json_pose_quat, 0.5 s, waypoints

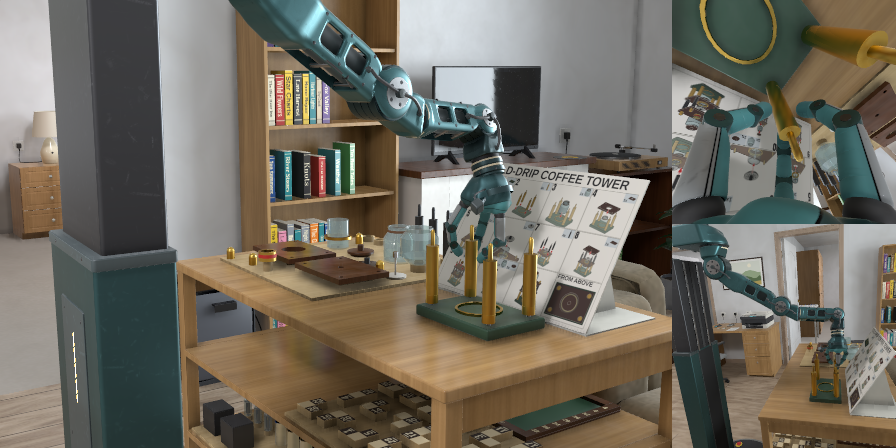R 609 99 939, -5 28 -96, -13 95 28, 34, tips 0 -25 152, 22 13 152, -22 13 153. Base. Camera -429 -1109 1273, 51 84 -18, 86 -52 -1
{"arm": {"position": [0.609, 0.099, 0.939], "rotation": [0.014, 0.068, -0.987, -0.143], "gripper": 0.034, "thumb": [0.000, -0.025, 0.152], "index": [0.022, 0.013, 0.152], "middle": [-0.022, 0.013, 0.153]}, "base": [0.000, 0.000, 0.000]}

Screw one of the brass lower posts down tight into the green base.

{"arm": {"position": [0.609, 0.100, 0.939], "rotation": [0.076, 0.548, -0.825, -0.116], "gripper": 0.017, "thumb": [0.000, -0.014, 0.152], "index": [0.012, 0.007, 0.152], "middle": [-0.012, 0.007, 0.153]}}
